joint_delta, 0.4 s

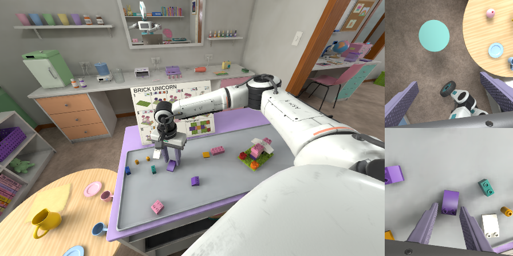R joints 88 40 -103 96 -93 77 110, 477 -195 35, 0 0 -100, 81 59 0, 46. L joints -51 69 73 121 -91 114 -111, 255 500 179, 0 0 -100, 84 -55 0, 128. Torso joints 332. Base. Head -37 40. Camera 138 -51 531, 61 -46 -65, -60 -80 0

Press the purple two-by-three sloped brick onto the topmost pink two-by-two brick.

R489498496496491490500460 B500500500 E501500
